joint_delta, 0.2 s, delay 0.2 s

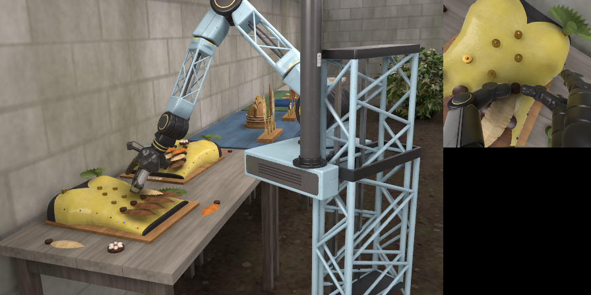R joints -5 44 36 127 32 -25 20, 592 407 886, 44 41 -80, 82 -54 17, 16, tips 0 -24 158, 30 94 176, 0 16 162, -30 95 176. Torso joints 531. Base. Camera -791 1042 1399, 77 -58 -25, -61 -79 -4

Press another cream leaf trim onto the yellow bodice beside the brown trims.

R499486498502509511499512t500494499i500517491m500509498r500517491 B500500500
